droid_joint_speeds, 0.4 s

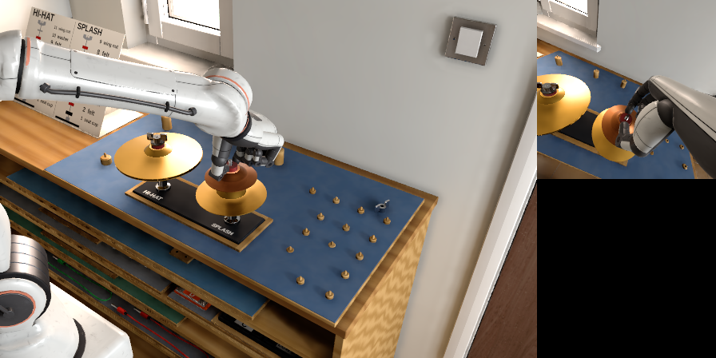R joints 33 -12 123 28 59 -65, 505 -102 164, 3 29 -96, 100 -1 3, 11, tips 25 42 154, 25 87 157, 9 63 96, -14 59 86, -30 57 78. Torso joints 365. Base. Camera -180 -644 752, 68 45 -58, 56 -83 2

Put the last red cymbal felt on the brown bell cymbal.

[0.06, 0.12, -0.24, -0.17, -0.16, 0.42, 0.85, 0.000, -0.011, 0.000, -0.003, 0.022, -0.002, 0.000, -0.003, 0.012, 0.000, 0.000, 0.008, 0.000, -0.004, 0.009, 0.000, 0.000, 0.000, 0.000]
